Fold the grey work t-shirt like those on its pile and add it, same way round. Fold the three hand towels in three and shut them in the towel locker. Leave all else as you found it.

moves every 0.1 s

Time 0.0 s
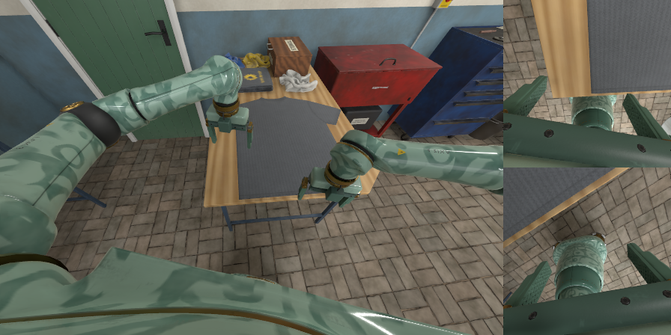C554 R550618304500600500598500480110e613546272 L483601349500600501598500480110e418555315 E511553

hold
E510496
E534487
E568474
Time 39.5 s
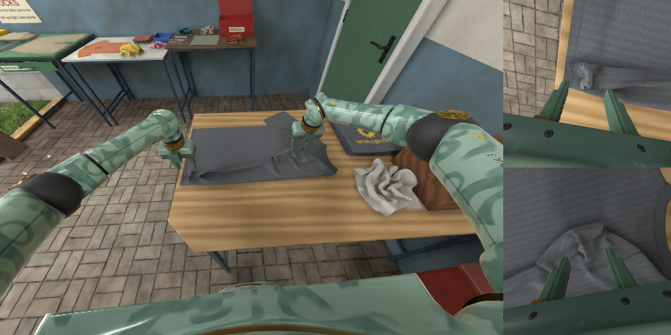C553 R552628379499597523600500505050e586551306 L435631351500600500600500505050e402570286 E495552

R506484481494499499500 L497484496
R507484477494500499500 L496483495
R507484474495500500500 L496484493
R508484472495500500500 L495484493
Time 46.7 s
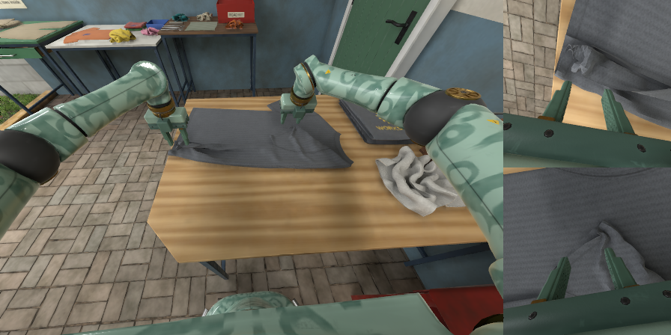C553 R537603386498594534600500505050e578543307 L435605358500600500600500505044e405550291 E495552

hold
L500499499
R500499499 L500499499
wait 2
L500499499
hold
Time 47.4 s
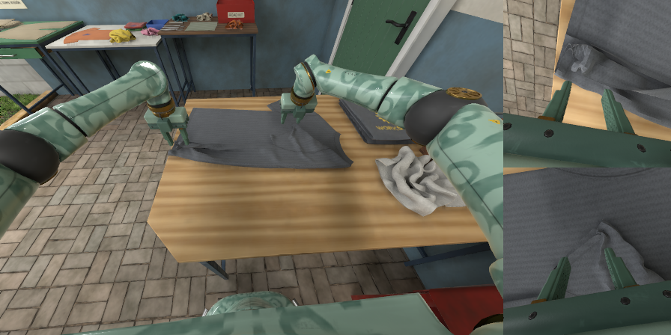C553 R537603386498594534600500505050e578542307 L435604358500600500600500505044e405550291 E495552

R500498498 L500499499500501499497
R503494495499500500500 L498499499500508500500
R507490491498500500500 L496500499500514501496
R510489488497500500500 L495500499501517501500
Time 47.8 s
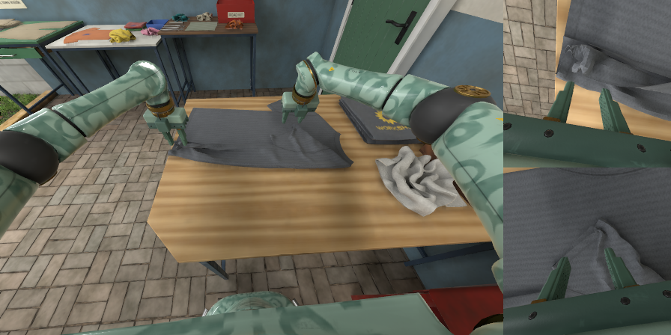C553 R539601384498595532600500506050e580541307 L434604358500600500600500495037e405550291 E495552

R510489486497500500500 L494500499501517500496
R510489485497500500500e515496495 L494499499500518500500
R510489484497500500500 L495500499500518501497
R511489482497500500500 L496501500501517501500
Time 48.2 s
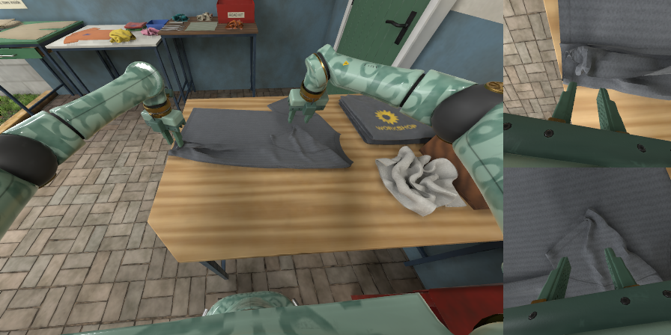C553 R543597378498596529600501505050e587539304 L432605358499600501595501468030e403551290 E495552

R511490481497500499500 L496501500501517501496
R511490481497500499500 L496500499501517501500
R511490480496500500500 L497501499500517501496
R511490478496500500500 L497501499500517501500
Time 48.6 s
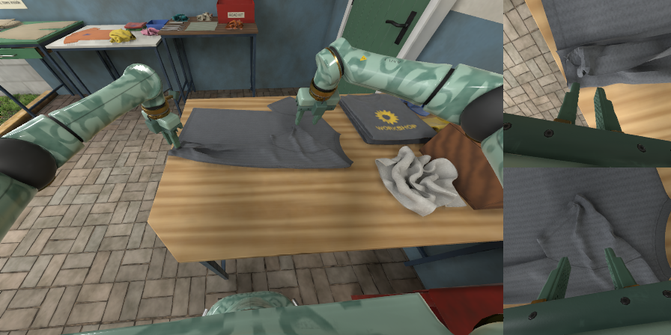C553 R547593370499597524600500505050e595536301 L430605358498600502584503446022e403552289 E495552

R511490478497500500500 L498501499501518500496
R512491477497500500500 L498501499501518500500
R512491476497500500500 L498502500500517501497
R512492476496500499500 L499501500500517501500
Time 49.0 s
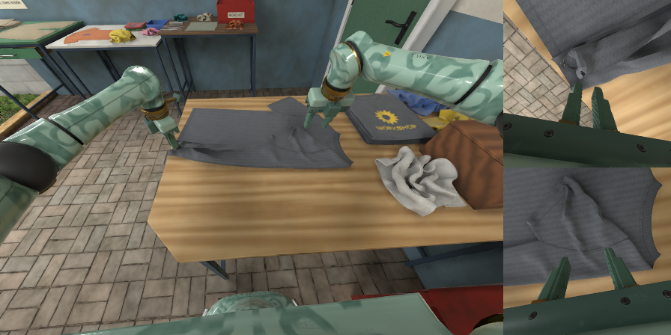C553 R552589360498598521600501505050e603533296 L429606358498600503567504426015e402554289 E495552

R512491476496500499500 L499502500501518501500
R512491474496500500500 L499502499501518500500
R513492472495500500500 L500503499500518500496
R513492471495500499500 L501504499500518500500
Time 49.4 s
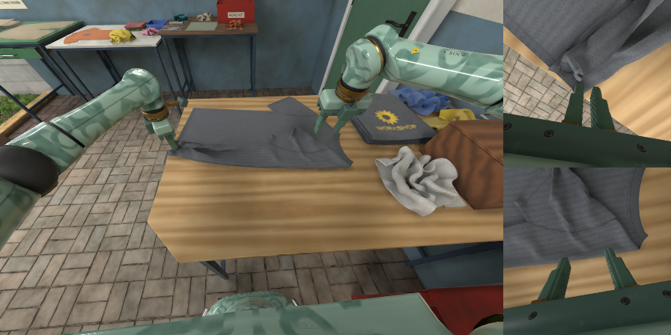C553 R557585349499599515600500505050e610531291 L429607358498600504544505411011e402555288 E495552

R513492469495500499500 L501505500500518500500
R514492466495500500500 L500505499500519500500
R514493465494500500500 L500506499501518500500
R514493464494500499500 L501507499501518500500
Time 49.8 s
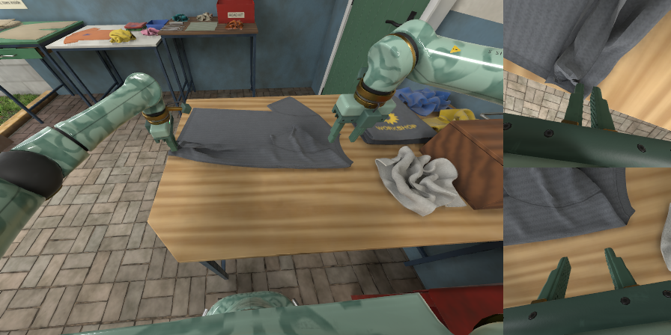C553 R563582336499600508600501505050e617529283 L429610358499600505518505402011e402558288 E495552

R514493462495500499500 L501507499500519500497
R515493460495500500500 L501508499500519500500
R514494463495500500500 L501507499500517500500
R509497476 L501504500500511500500
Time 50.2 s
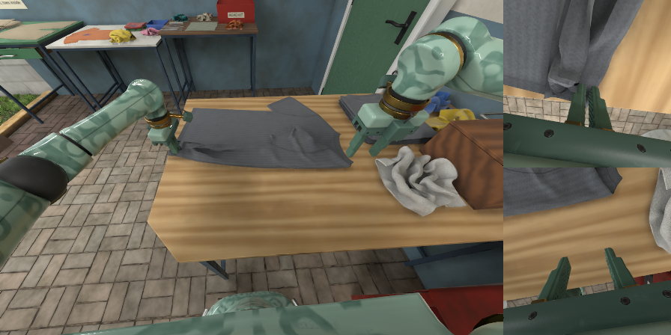C553 R569579319499600502600501505050e625529273 L429613357500600505491505401007e402560287 E495552

R503499491 L500501500
hold
R500499500499500500500
hold
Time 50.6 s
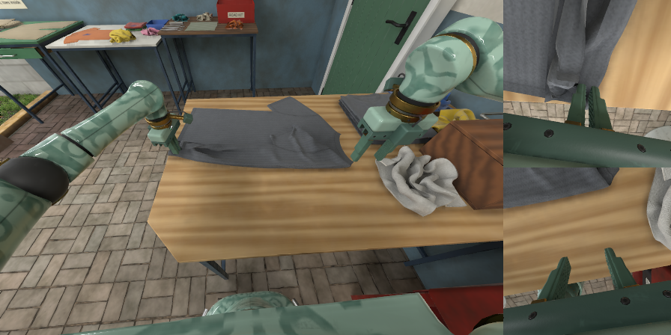C553 R570579317500600500600500505050e625529271 L429614357500600505487505401007e403560287 E495552

R500500500
hold
hold
hold
L500502500
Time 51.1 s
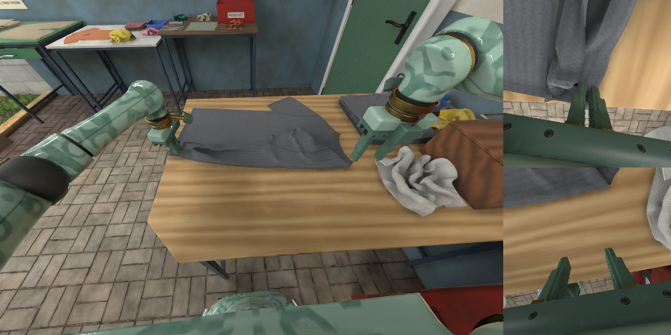C553 R570579317500600500600500505050e625529271 L429614358500600505488505401007e402560287 E495552

L500505500
L500507500
L500506499
L500506499500500499497
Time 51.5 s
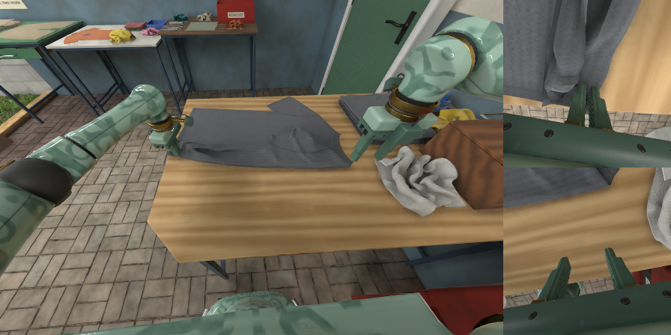C553 R570579317500600500600500505050e625529271 L430617357500600505488505401007e403562287 E495552

L500505500
L500503500500500500508
hold
hold
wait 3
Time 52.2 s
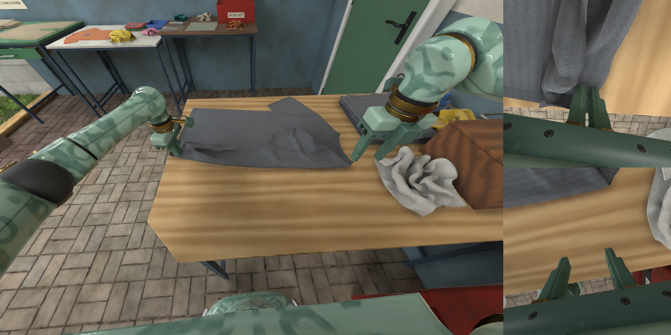C553 R570579317500600500600501505050e625529271 L430618358501600505488505401006e403562287 E495552

L499501493500499500500
L499501487500498500500
L499502483
L499501483500499500500
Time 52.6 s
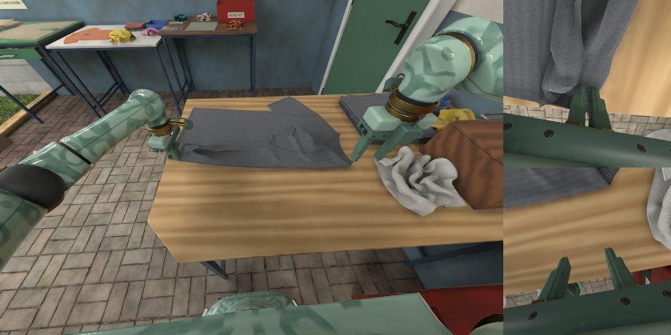C553 R570579317499600500600501505050e625529271 L429618354501600505489505401006e399563284 E495552

L499501483500498500500
L500502483499498500500
L500501483499498500500
L500501483499498500500
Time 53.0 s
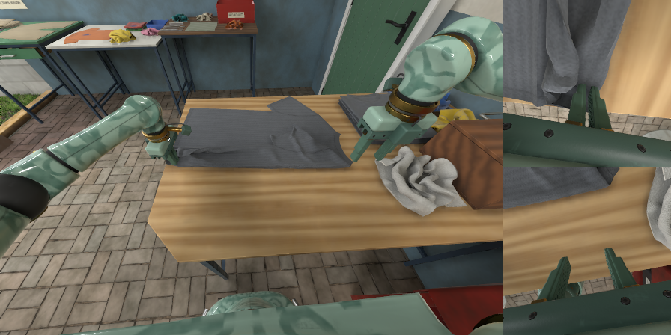C553 R570579317499600500600501505050e625529271 L429618347500600506492506400006e394564280 E495552

L501501483499497500500
L501501483499497500500
L501501483499496500500
L502501483499496500500
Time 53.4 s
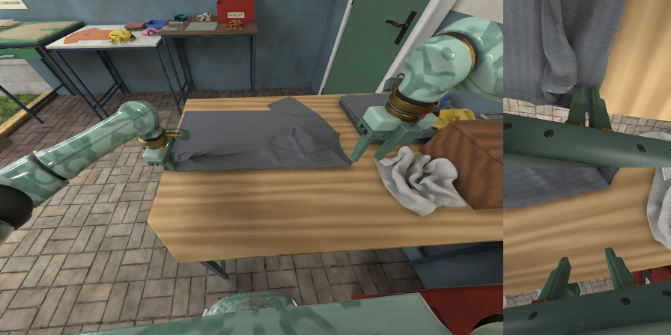C553 R570579317499600500600501505050e625529271 L430618340500600505497506400006e389564276 E495552

L502501484499496500500
L502501484499496500500
L503501483499496500500
L503501484499496500500
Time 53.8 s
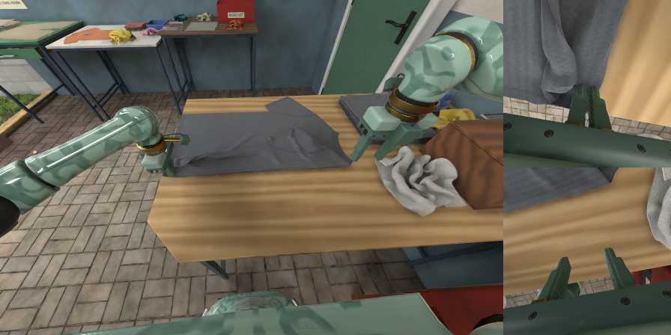C553 R570579317499600500600501505050e625529271 L431618334500600505503505400006e386564273 E495552

L502501490
L500501496
hold
hold
L499501501500500501510
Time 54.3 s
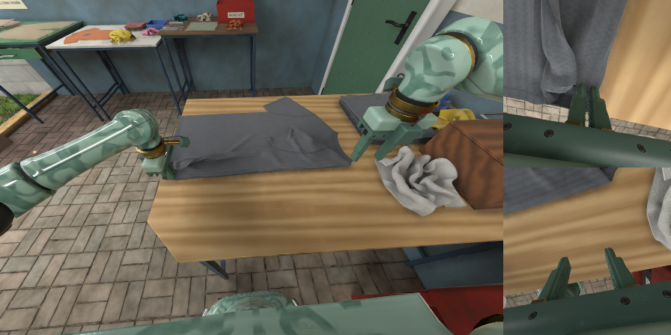C553 R570579317499600500600501505050e625529271 L431618332500600505505505400006e385564273 E495552

L499501503501500501521
L500500505
L500500506500500500510
L499500506
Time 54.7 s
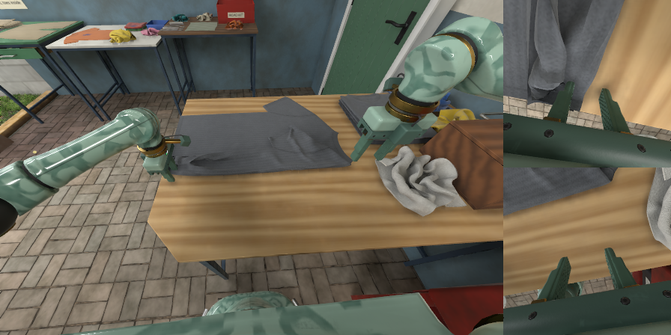C553 R570579317500600500600500505050e625529271 L431618334499600506505506400037e386564274 E495552

L499500506500500500511
L500500506
L500499506500500500510
L500499506
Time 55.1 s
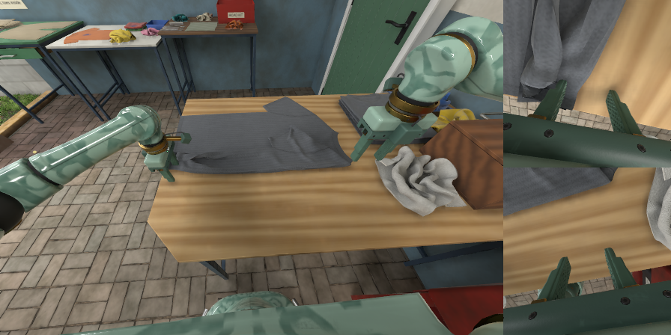C553 R570579317500600500600500505050e625529271 L431618337499600505505505400058e388564275 E495552

L499500506500500500511
L499500505
L500499505501500500510
L500499506
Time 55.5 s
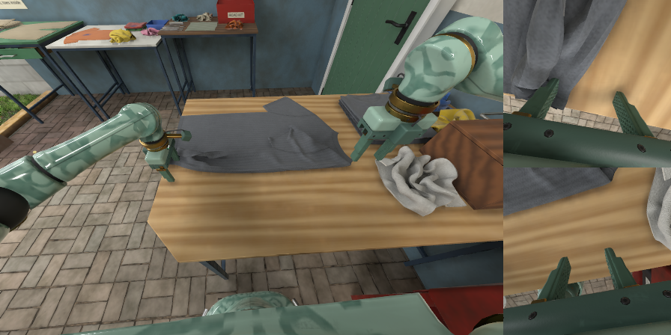C553 R570579317500600500600500505050e625529271 L431618339499600506505506400079e389564276 E495552

L500499506500500500511
L499499505
L499499505500500500510
L500500506
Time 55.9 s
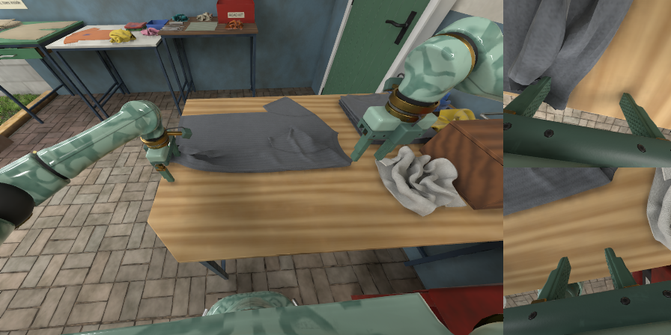C553 R570579317500600500600500505050e625529271 L431617342499600506505506400099e390564278 E495552

L500500506500500500511
L500499506
L499499505
L500499503
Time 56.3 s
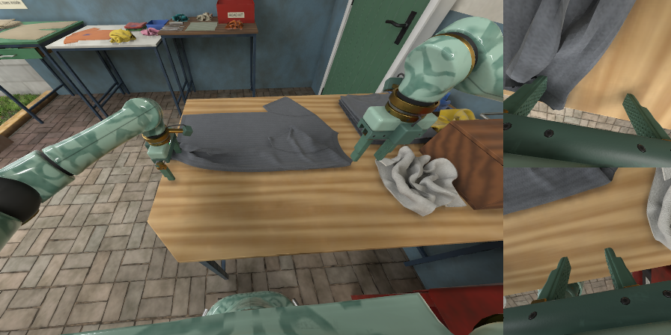C553 R570579317500600500600500505050e625529271 L431617344499600505505505400110e392563279 E495552

hold
hold
hold
L500494500501500500493
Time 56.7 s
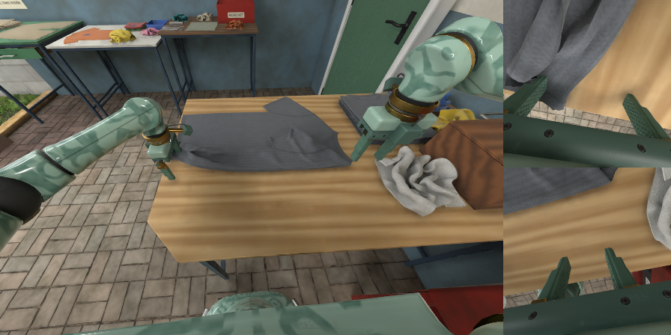C553 R570579317500600500600500505050e625529271 L431617345499600506505506400109e393563279 E495552

L500489501502500500485
L500488502
L500491503502500500485
L499494505504500500500
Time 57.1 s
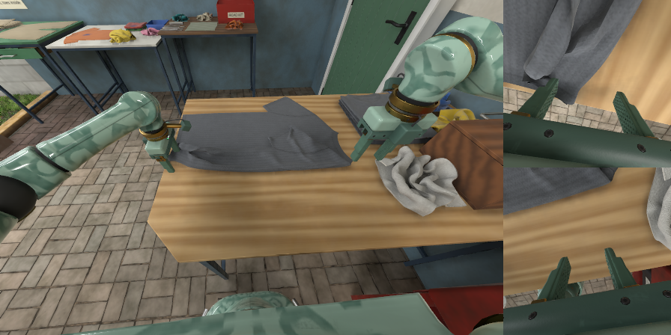C553 R570579317500600500600501505050e625529271 L431613346499600509505509401080e392562280 E495552

L499497506507500500485
L499498507508500500500
L499498507508500501485
L499498508508500501500
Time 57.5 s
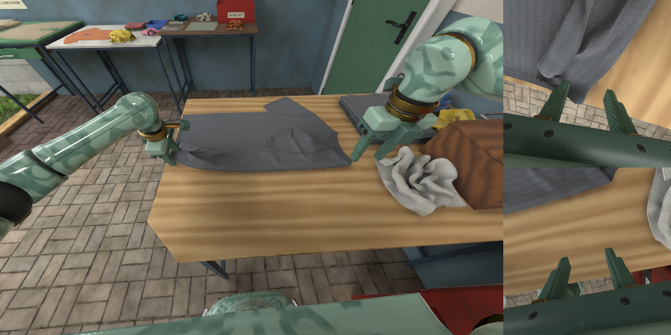C553 R570579317499600500600501505050e625529271 L430612349499598520505520402050e390563278 E495552

L499498509508500500485
L499498510508500500500
L499499509508500501485
L499500508508500501500
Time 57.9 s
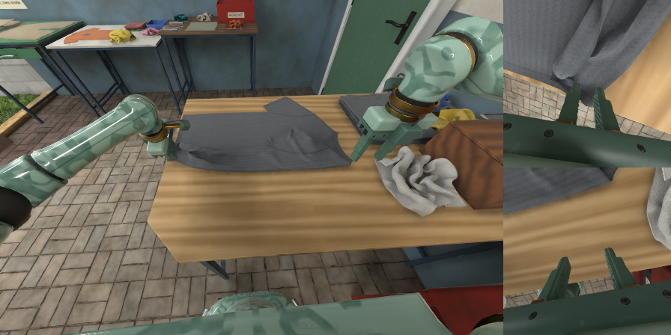C553 R570579317499600500600501505050e625529271 L430612353498595531505531405020e389564276 E495552

L499500507508500500493
L499501506507500500500
L499503506505500500495
L499506505504500500500
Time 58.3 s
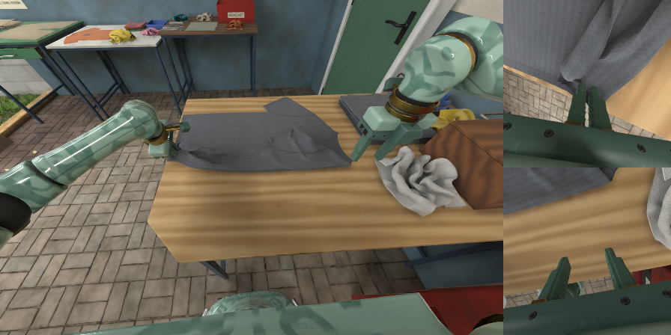C553 R570579317500600500600501505050e625529271 L429613356498592539505540408006e389566275 E495552

L500508503503500500500
L500508501502500500500
L500506500
L500505500
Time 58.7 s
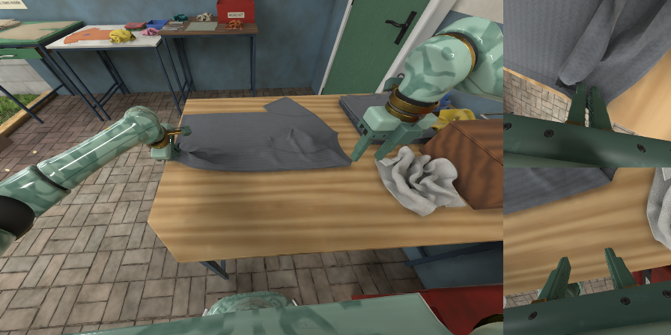C553 R570579317500600500600500505050e625529271 L429616357498591542505542409006e389568274 E495552

L500505500
L500504499
hold
hold
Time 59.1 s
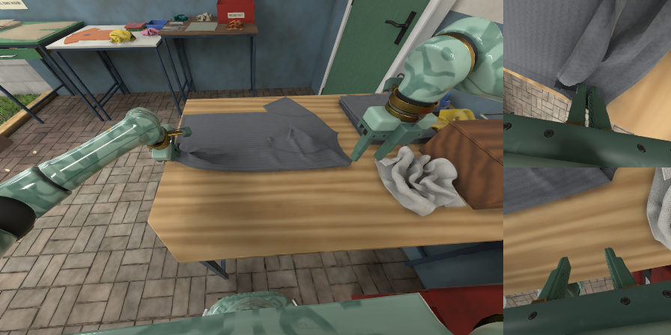C553 R570579318499600500600501505050e625529272 L429616357498591542505542409006e389569274 E495552

L500503492
L501503485
L501503482
L500503481
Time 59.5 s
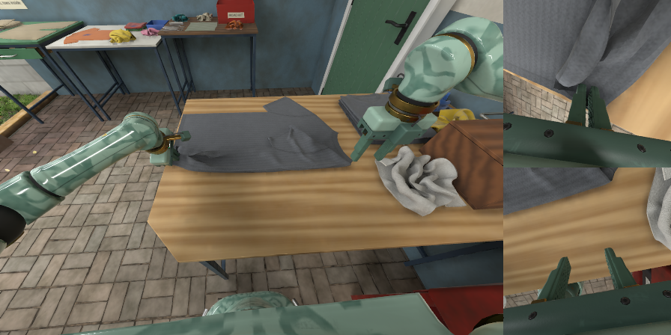C553 R570579317499600500600501505050e625529272 L430616352498591542505542410006e386569271 E495552

L501503481
L501503480
L501503480499500501500
L501503481
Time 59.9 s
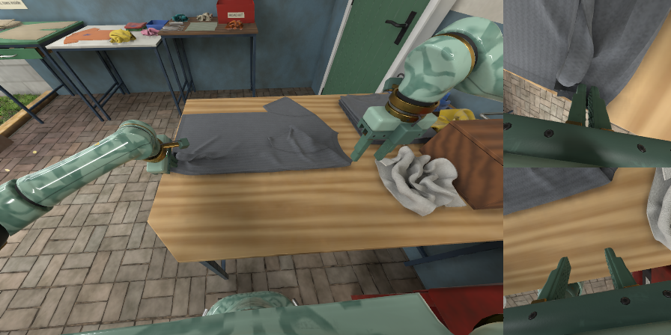C553 R570579317499600500600501505050e625529272 L430616344498590543504543410006e383569267 E495552

L502503481
L501503480
L502503479
L502502481499500500506
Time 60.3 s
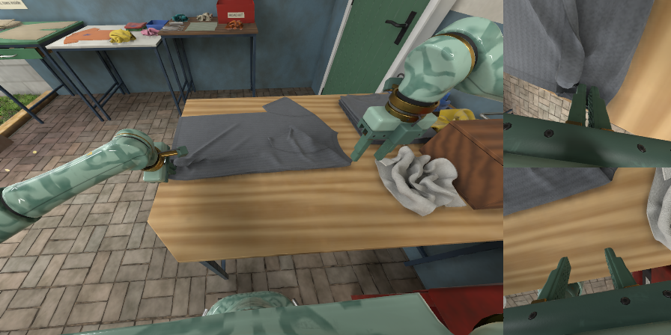C553 R570579317499600500600501505050e625529272 L431616336498590543504543410006e379568263 E495552

L501502489
L500502497498500500510
L499502501496500500500
L499503503494500499507
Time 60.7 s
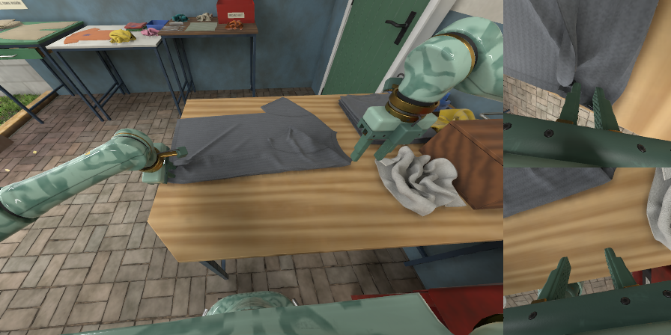C553 R570579318499600500600501505050e625529272 L431616335498592540505540409025e379568263 E495552

L499503504493500499500
L500504503491500500509
L500503504491500500500
L500504504491500499510
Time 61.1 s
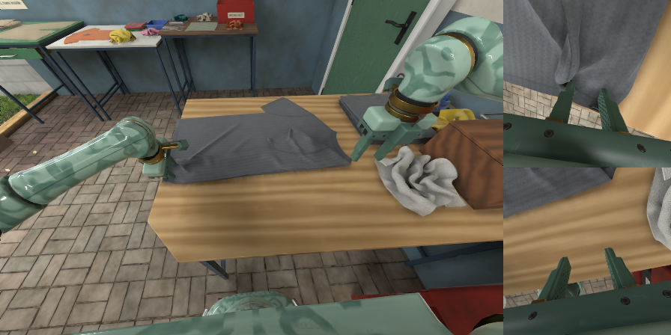C553 R570579317500600500600500505050e625529272 L431616337498596529505529404043e382566267 E495552

L499503505492500499500
L499504504493500500500
L500503504
L500502502499500500500
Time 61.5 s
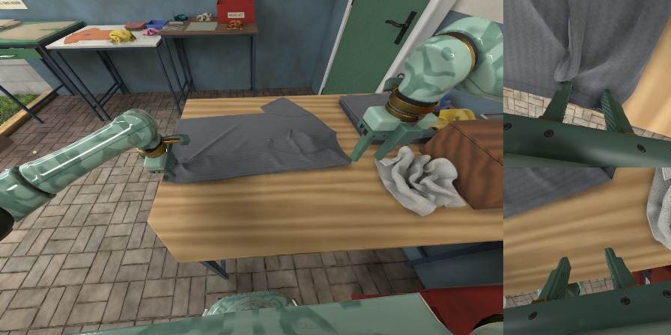C553 R570579317500600500600500505050e625529271 L431616339499598521505521402044e385565271 E495552

hold
hold
L500502502499500500511
L500502505497500500522
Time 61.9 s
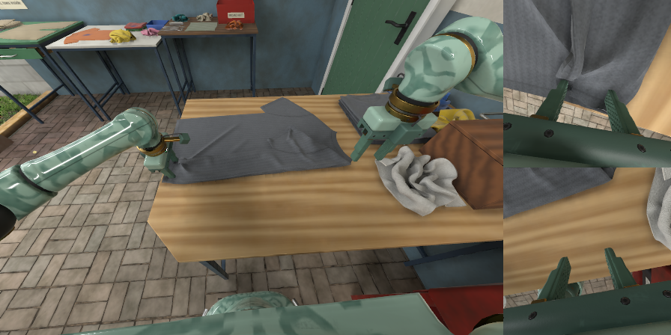C553 R570579317500600500600500505050e625529272 L431616340499598519505519402065e385565272 E495552

L500503506496500500500
L499503506496500500511
L499502506497500500500
L499502506498500500511
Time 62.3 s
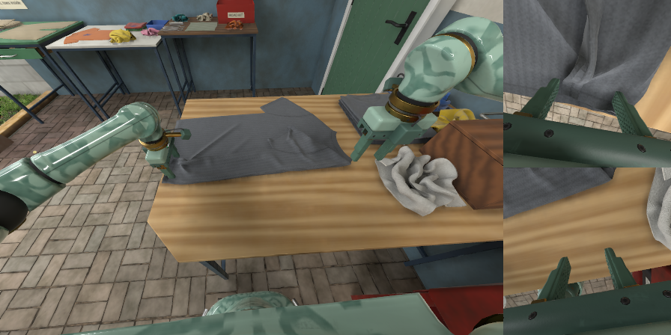C553 R570579317500600500600500505050e625529272 L431616342499599513505513401087e388564275 E495552

L499502507498500500500
L499502506499500500511
L499502507499500500500
L500502506499500500511
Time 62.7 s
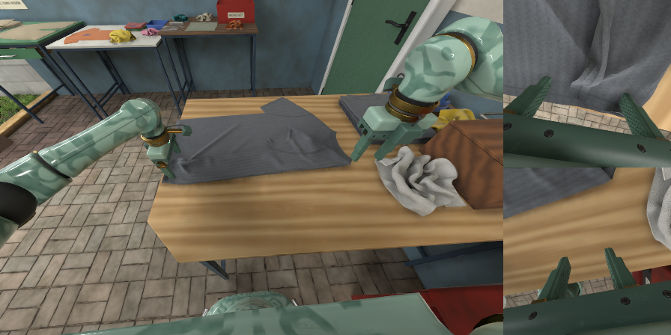C553 R570579317500600500600500505050e625529272 L431616345499600510505510401110e391564278 E495552

L500502507
L499501506500500500500
L499501504
hold
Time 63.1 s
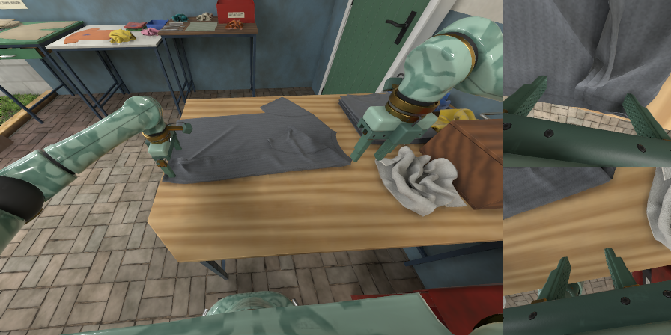C553 R570579317500600500600500505050e625529271 L430617347500600508505508400110e393564280 E495552

hold
L500491500
L500482500
L500477500
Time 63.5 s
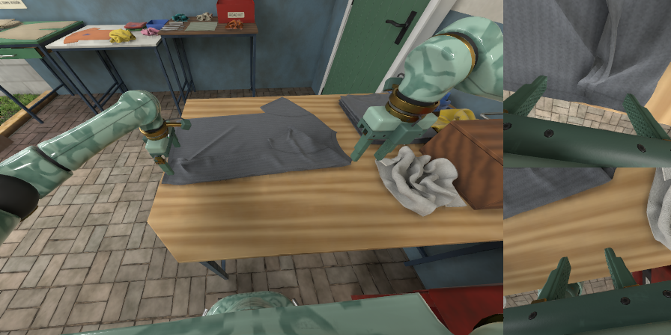C553 R570579317500600500600500505050e625529271 L430612347499600509505509401110e392562280 E495552

L500476500500499500488
L500476499499492500500
L499476498498485499481
L498476496498482499500
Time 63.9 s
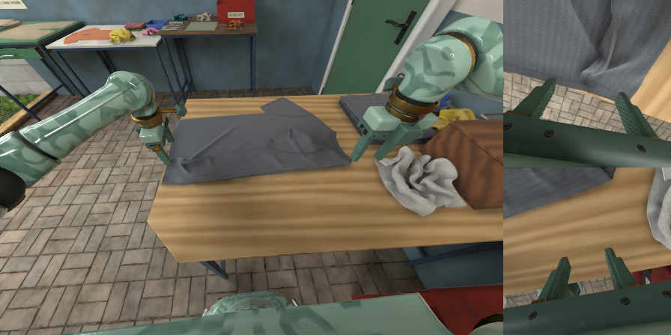C553 R570579317500600500600500505050e625529271 L430602346499600507520508402086e391556281 E495552

L497476493497482499488
L496476491497481499500
L496476490497481499488
L496477489497482499500
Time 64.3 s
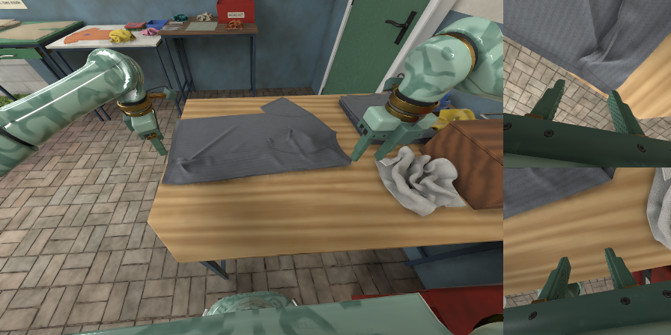C553 R570579317500600500600500505050e625529271 L429592343499600503546503411062e389548281 E495552

L495476488497482499488
L494476487497482499500
L494478487498483499500
L496486491498489499500
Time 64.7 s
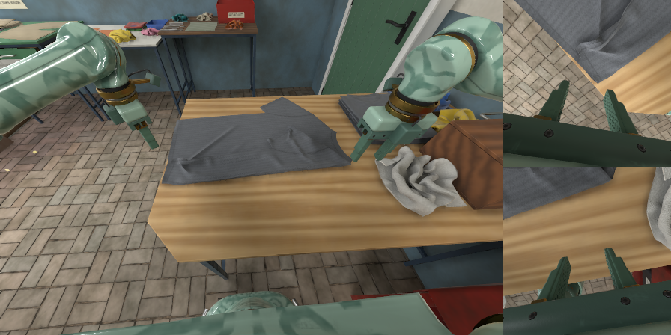C553 R570579317499600500600501505050e625529271 L426582338500600501567500426050e385540279 E495552

L499494496499496500500
hold
L500500500
hold
